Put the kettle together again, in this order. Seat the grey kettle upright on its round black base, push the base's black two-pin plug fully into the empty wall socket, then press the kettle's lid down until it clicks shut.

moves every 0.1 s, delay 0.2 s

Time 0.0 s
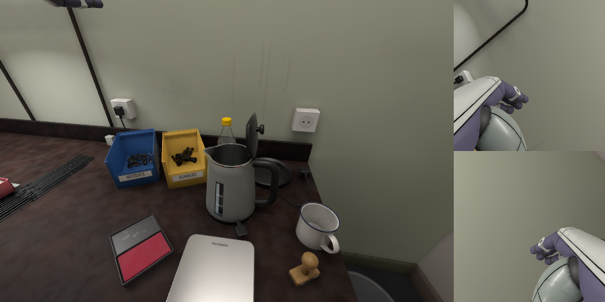C531 R568446326453496588588509547093t515490622i521603619m504605623r487605619l472601598e620509263 L464474337573495568568496427093t515510622i521397619m504395623r487394619l472399598e394538293

hold
Rm500499500
Ri498500500m500485501r500493502l500498501
Ri496500500m500461494r500464501l501481507
Ri495500500m501443477r501442485l504457503
Rm502451466r503441464l509441481
Rm502473472r504464462l509454467
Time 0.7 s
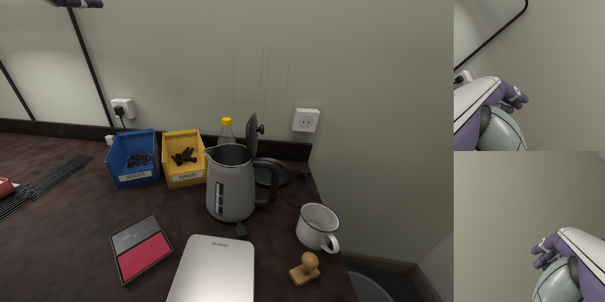C531 R568446326453496588588509547085t515490622i518603619m504576621r487581622l472589604e620509263 L464474337573495568568496427093t515510622i521397619m504395623r487394619l472399598e394538293

Rm501490485r503486474
Rm501497494l503494489
Rr500499494l502498494
R501505501499499499500t500504500i500497501r500499497l501499497 L501502500500501502500t500496500i500503501m500504500r500504500l500502501
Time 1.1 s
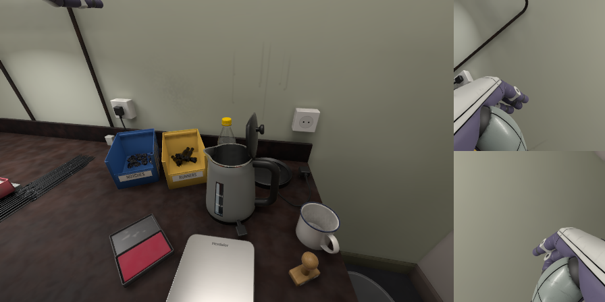C531 R568446326453496588588509547065t515490622i516603619m506537589r491532582l481534574e620509263 L464474337573495568568496427093t515510622i521397619m504395623r487394619l472399598e394538293

R503514505498496497500t500508500i499494502 L502506500500503506500t500493500i500506502m500507500r500507500l500505503
R505524509497494495500t500510500i499491502 L504510501501504511500t500490500i500509503m500510500r500510500l500507504
R507532511496492494500t500510500i500490502 L505514501501506515500t500490500i500510503m500510500r500510500l500507503
R508536512496491493500t500510500i500491502 L506516501501507516500t500489500i500510502m500511500r500510500l501507503
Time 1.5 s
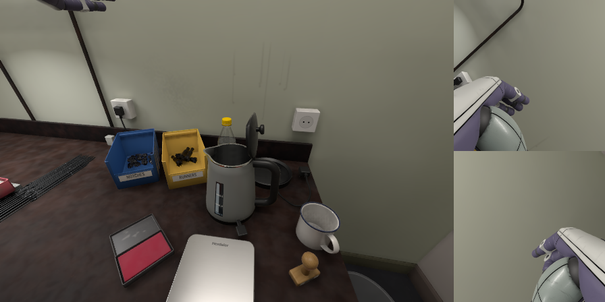C531 R568451328450499586586507550057t515496622i515599620m507536587r491531578l481532571e621511263 L464476337575500566566501425089t515504622i521401620m504400623r488400620l472402600e393539292

R508536513496491493500t500511500i500495501e516526480 L506516501501507516500t500489500i500510501m500511500r500510500l501507503
R507536513495490493500i500495501e514520478 L506516502500507517500t500490500i500511501m500511500r500511500l500506502
R507537513495490493500t500501500 L506517502500506517500t500493500i500511500m500511500r500511500l500507502
R508537514495491492500t500499500i500495501 L506517501501506516500t500495500i500511500m500511500r500511500l500508502
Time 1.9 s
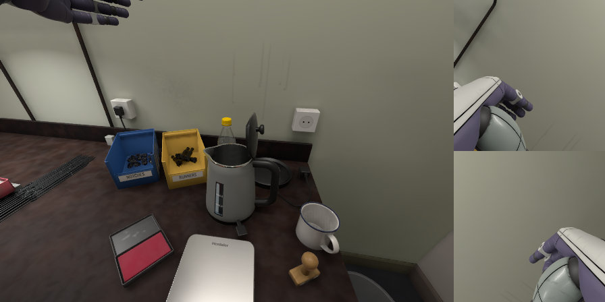C531 R571468333439510579579502561039t515509622i515589622m507536587r492531578l481532571e628523256 L467484337579518558556517419062t515491622i521414623m504414623r488413620l472411604e389541287

R508537514495491492500t500499500 L506517502501507516500t500495500i500508500m500505500r500505500l500507502
R507536514495491493500t500501500 L506516502501507517500t500494500i500503500m500505500r500505500l500507502
R507536513495491493500t500503500 L507516501500507517500t500493500i500503500r500504500l500507501
R508537514496491493500t500507499i500492500m500499498r500500498l501500499 L507516501500507516500t500499499i500505499l500504501
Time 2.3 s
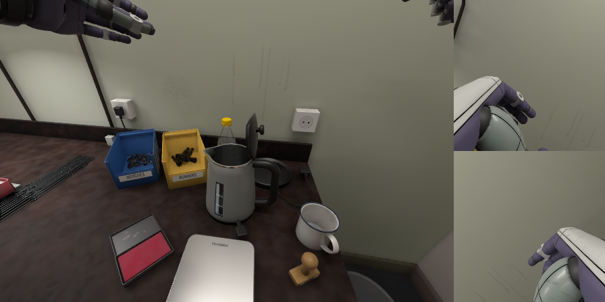C531 R574485339430524568569499572036t515509622i515584623m507536587r492531578l481532571e632531248 L470493338577538551541531414042t515483622i521427623m504425623r488424620l472420607e386542283

R507537514496490493500t500500499i499500500m499500500r500500499l501500500 L507516502501507516500t501483495i499513498m500507498l501503500
R507537514495490493500t500502500i500498500l501500500 L507516502501507517500t500499500i500499500m500501500
R507537514495491492500t500498501i500504500m500500501 L507516501501507517500t500497500i500499500m500501500
R507537514495491492500 L507517501501506517500t499505502i500494501m500497501
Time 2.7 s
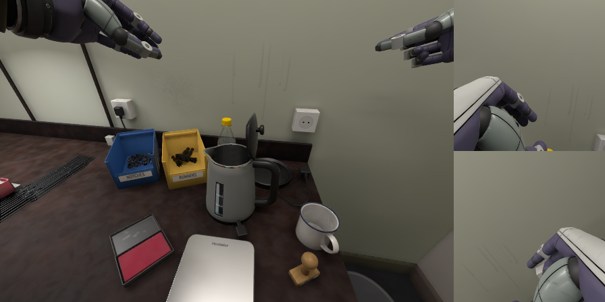C531 R577502345424535555558497582030t515513621i515580623m506536586r492531578l482532571e634537243 L473501339570557543522540411024t516472620i521436622m504431622r488428620l473426608e386541283

R506536513495491493500t500499500e499506502 L508517502500506516500
R506537514495491493500e498507505 L508516502500507516500
R507537514496491492500e497508508 L508517501501507517500
R506537514496491492500e496509509 L508517501501507517500
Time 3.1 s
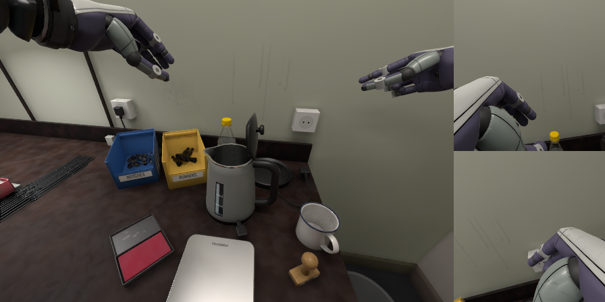C531 R580519351422548541545498589032t515512622i515583623m506536587r492531578l482532571e633540243 L476509339557573537502544410032t515476622i521429623m504429623r488428620l473427607e387540285

R506536514495491493500 L508517501501507516500
R506537514495491493500 L508516501501506516500
R506538514495491492500 L508517501500506517500
R506537514496491492500 L509517501500507517500
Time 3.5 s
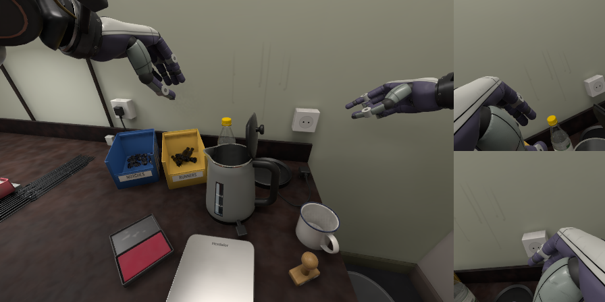C531 R583536357423559526532500595032t515512622i515583623m506536587r492531578l482532571e632544248 L479517340541585533481544412032t515476622i521429623m504429623r488428620l473427607e390539289

R505536514496491492500 L508517501501507516500
R505537514495491492500 L508518501501507516500
R506537514495491493500 L508518501501506517500
R506537514496491493500 L508518501501506517500
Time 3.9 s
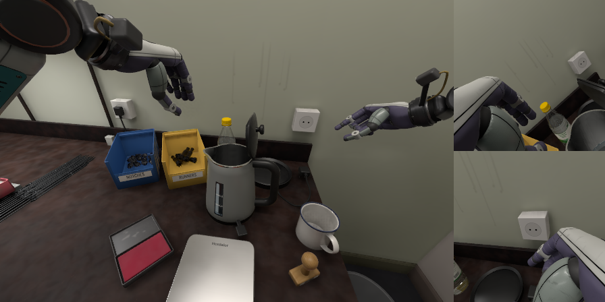C531 R586554363428569510518504598032t515512622i515583623m506536587r492531578l482532571e627548256 L482526340521593531462537415032t515476622i521429623m504429623r488428620l473427607e395538294

R506537514496491492500 L509518501501507516500
R505537514495491492500 L508517501500507516500
R505536514495491492500e481499525 L508518500500507516500
R505532512496492493500 L509518500501507516500e512495509
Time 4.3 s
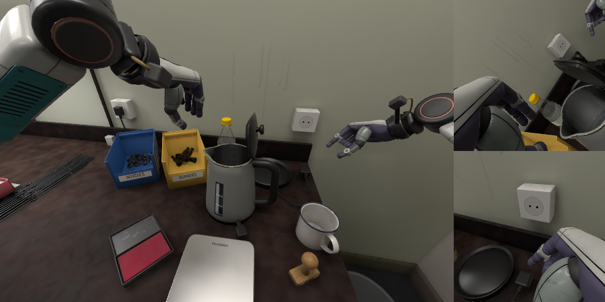C531 R589571368436577495504510599032t515512622i515583623m506536587r492531578l482532571e621552265 L485534341500595531445526421032t515476622i521429623m504429623r488428620l473427607e400538298

R504523509497494495500 L508518501501507517500
R502513505499497497500 L508518500501507517500
R501505501500499498500 L508519499501506516500
L508516500501505514500
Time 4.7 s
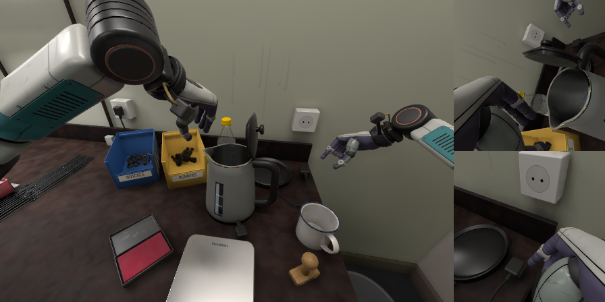C531 R591584373444581484494516599032t515512622i515583623m506536587r492531578l482532571e612552276 L488542342478592533432510427032t515476622i521429623m504429623r488428620l473427607e406536303

L505512500500504511500
R499499500 L502507500500503506500
hold
hold
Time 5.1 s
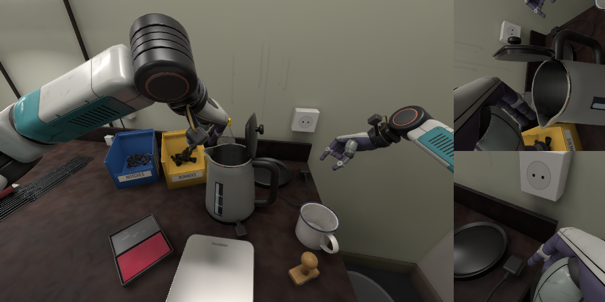C531 R591585373445582484494516599032t515512622i515583623m506536587r492531578l482532571e611552276 L490549342464586536426497433032t515476622i521429623m504429623r488428620l473427607e412536307

L500499499500500500500
L501500499
L503503500
L505508500
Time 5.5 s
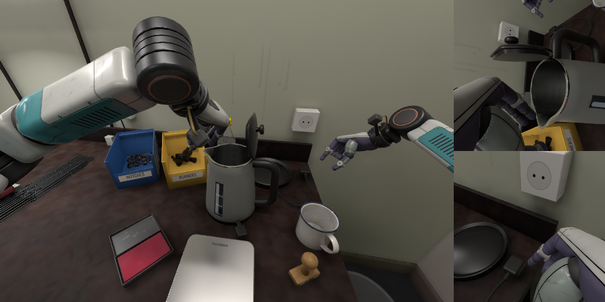C531 R591585373445582484494516599032t515512622i515583623m506536587r492531578l482532571e611552276 L490549342463585537426497433032t515476622i521429623m504429623r488428620l473427607e413536307

L508515500500501500500
L510520500
L508523499500501500500
L504524498t500499500i500502500m500501500r500501500l500501500
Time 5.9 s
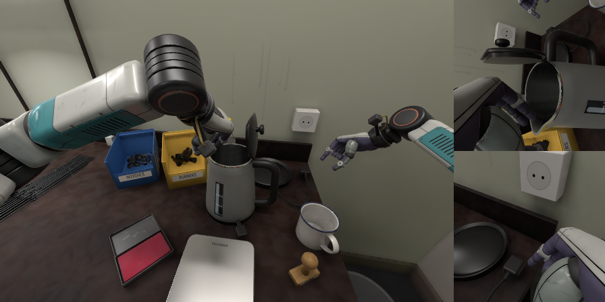C531 R591584373445582484494516599032t515512622i515583623m506536587r492531578l482532571e612552276 L493554342464585537425497434032t515476622i521429623m504429623r488428620l473427607e414538308

L501522498t500496500i500504500m500504500r500504500l500504500
L499519497t501490498i500506499m500503499
R500499500 L500518498t500499500i500502500m500501500r500502500
R500500501 L500521498t500497500i500503500m500501500
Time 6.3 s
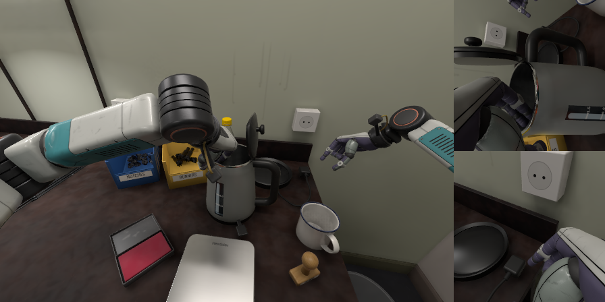C531 R591584373445582484494516599032t515512622i515583623m506536587r492531578l482532571e612552276 L495564342464585537425497434027t515474622i521432623m504431623r487431620l473430608e415544308

R500500501 L500517500t500495499i500504500m500502500r500503499
L500516498t500501500i501500500m500501500r500502500l500501500
L499517499498500501500t500500501i500503500m500503500r500504500l502505500e497504498
Lt500498501i500501500m500504500r500505500l501501500
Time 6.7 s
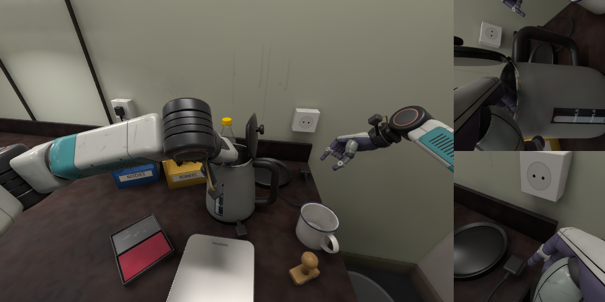C531 R591584373445582484494516599032t515512622i515583623m506536587r492531578l482532571e611552277 L496570342464585539424498435018t515468621i521436623m504433623r487432619l470429608e414548307

L498501497m500505500r500506500
Lt500495500m500505500r500505500
Lt500496500m500505500r500501500
L499501498t500496500m500505500
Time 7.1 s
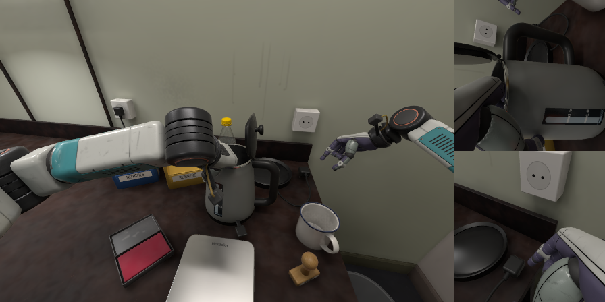C531 R591585373445582484494516599032t515512622i515583623m506536587r492531578l482532571e611552276 L495574341464585537425496434015t515467622i521436623m504438623r487437620l473430608e413548306

Lt500496500m500505500r500500499
Lt499496500m500505500
L499501499t500499499i500502500m500500499r500501500l500501500
Lt502482491i500512497m500505497r500502499l500502500
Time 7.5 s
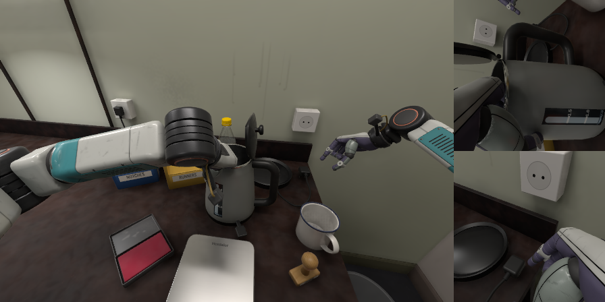C531 R591585373445582484494516599032t515512622i515583623m506536587r492531578l482532571e612552276 L495574341464586537425496434008t515463622i521436623m504443623r487437619l473430608e413549306

Lt505467480i499520494m500510495r501505499l500503500
Lt507460472i499522492m501513493r501507498l500504500
Lt507461473i500512495m501514493
Lt507460473i499512495m501516493r500507498l499505500
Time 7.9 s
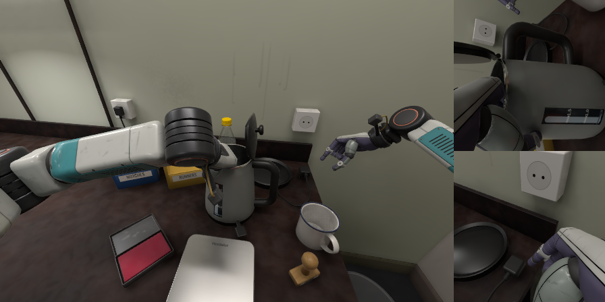C531 R591585373445582484494516599032t515512622i515583623m506536587r492531578l482532571e612552276 L495574341463586537425496434000t515460621i520447620m504444623r488438619l473431608e413549306

Lt507460472m501515493
hold
hold
L500500500502501498500
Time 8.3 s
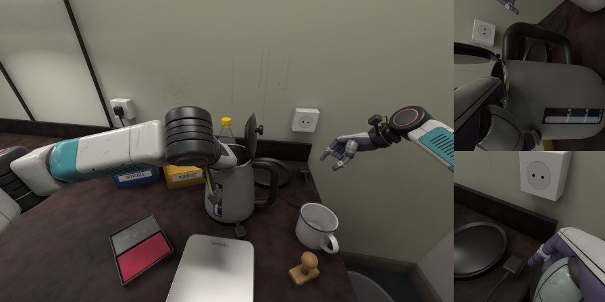C531 R591584373445582484494516599032t515512622i515583623m506536587r492531578l482532571e612552276 L495574341463586536425495435000t516460621i518447620m506445623r487439619l473432608e413548306

L499498501502502495500
L498497501502504492500
L498494502503506489500
L498491502504507487500
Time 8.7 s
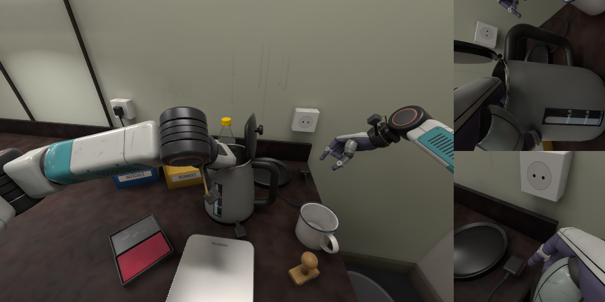C531 R591585373445582484494516599032t515512622i515583623m506536587r492531578l482532571e611552277 L495574341468587537423499436000t515460621i518448620m507445623r487439619l473432608e412549305

L498487502504507487500i502510496r501507498
R501499498 L500480502504505490500
L501471501t508457470i501509497l496506500
L502470499503500495500t509456469i500508497m498511494l495506500
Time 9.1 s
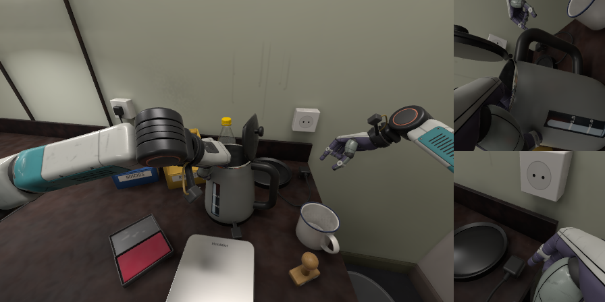C531 R591584373445582484494516599032t515512622i515583623m506536587r492531578l482532571e611552276 L494572342483590540418510444000t515462622i520448620m507447622r488439619l475430608e403550299

R500499499 L502472497
L500480497
L499489498
L500494499t510455468i500507497m500510494l493506500
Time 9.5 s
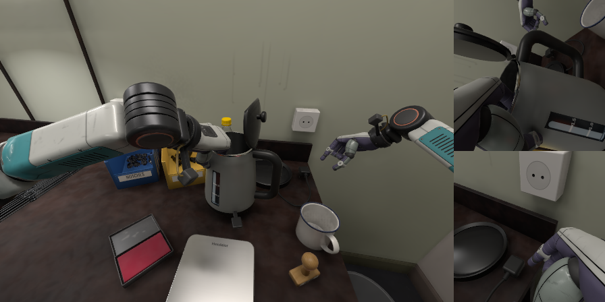C531 R591584373445582484494516599032t515512622i515583623m506536587r492531578l482532571e612552276 L495562342485590542418513445000t515463622i521448620m505447622r488440619l476430608e403547299

hold
hold
hold
hold
